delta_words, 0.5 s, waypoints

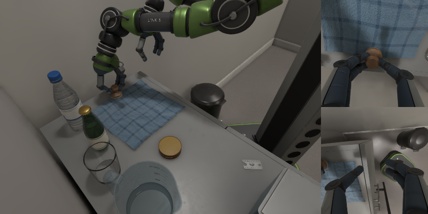R -58 430 708, 0 100 0, 70 0 71, 49, tips 0 -34 145, 12 32 147, -12 32 147. L -198 479 557, 0 100 0, -70 0 -72, 15, tips 0 14 145, 12 -19 147, -12 -17 146. Camera 517, -3 72 69, 100 4 0

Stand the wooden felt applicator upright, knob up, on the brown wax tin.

R open 1t500500500i500500500m500500500 L right 5 up 30 near 6 close 15t500492497i500508497m500506498
